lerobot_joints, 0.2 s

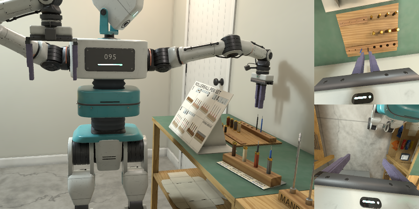R joints 125 49 -90 113 -57 105 -112, 349 -200 351, 0 0 -100, 0 100 0, 128. L joints 121 60 81 66 -112 -81 -31, 13 772 165, 1 -1 -100, -100 -7 -1, 18. Torso joints 389. Base. Camera 1437 -66 486, -96 20 -21, 20 98 3
{"right_j1.pos": 125.4, "right_j2.pos": 48.8, "right_j3.pos": -89.6, "right_j4.pos": 112.7, "right_j5.pos": -57.2, "right_j6.pos": 105.0, "right_j7.pos": -111.6, "right_grip.pos": 100, "left_j1.pos": 121.4, "left_j2.pos": 59.9, "left_j3.pos": 80.7, "left_j4.pos": 65.6, "left_j5.pos": -111.7, "left_j6.pos": -80.7, "left_j7.pos": -30.9, "left_grip.pos": 14, "t1.pos": 389.1, "forward.pos": 0.0, "left.pos": 0.0, "turn_left.pos": 0.0}

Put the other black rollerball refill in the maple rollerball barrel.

{"right_j1.pos": 125.4, "right_j2.pos": 48.7, "right_j3.pos": -89.6, "right_j4.pos": 112.6, "right_j5.pos": -57.2, "right_j6.pos": 105.0, "right_j7.pos": -111.6, "right_grip.pos": 100, "left_j1.pos": 121.1, "left_j2.pos": 62.0, "left_j3.pos": 82.8, "left_j4.pos": 64.5, "left_j5.pos": -111.8, "left_j6.pos": -78.1, "left_j7.pos": -31.1, "left_grip.pos": 14, "t1.pos": 388.9, "forward.pos": 0.3, "left.pos": 0.0, "turn_left.pos": 0.0}
